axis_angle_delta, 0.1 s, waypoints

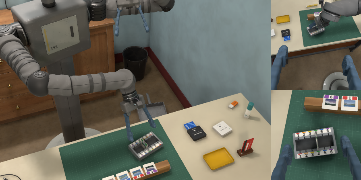R 659 65 105, 50 0 -86, -1 -100 0, 110. L 365 228 405, 61 -30 -73, -55 -83 -12, 124. Camera 1311 -479 1170, -57 44 -69, 60 80 1

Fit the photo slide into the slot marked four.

right position: -1.5 0.0 5.5; rotation: -0.82 0.46 -0.34 0.6; gripper: 12.4
left position: 0.0 0.0 0.0
